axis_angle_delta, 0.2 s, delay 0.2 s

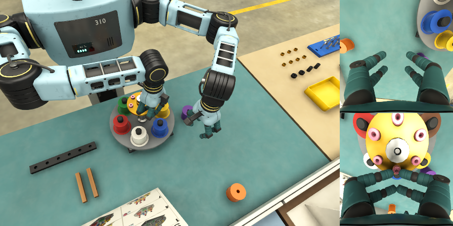R 391 108 170, 0 0 -100, -50 86 0, 8, tips 19 -12 108, 19 12 108, -19 7 109, -19 -7 109. L 522 228 179, 0 -1 -100, -98 -18 1, 40, tips 19 28 131, 19 -29 131, -19 -28 131, -19 28 131. Base. Camera 751 -51 783, -45 29 -84, 44 89 7

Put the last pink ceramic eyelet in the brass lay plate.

right position: 2.6 -5.9 3.3; gripper: 2.1; thumb: 0.0 -0.7 0.1; index: 0.0 0.7 0.0; middle: 0.0 1.1 0.0; ring: 0.0 -1.2 0.0
left position: 0.0 0.0 0.0; rotation: 1.00 -0.07 0.05 0.1; gripper: 4.0; index: 0.0 0.0 0.0; middle: 0.0 -0.1 0.0; ring: 0.0 0.0 0.0
base: 0.0 0.0 0.0
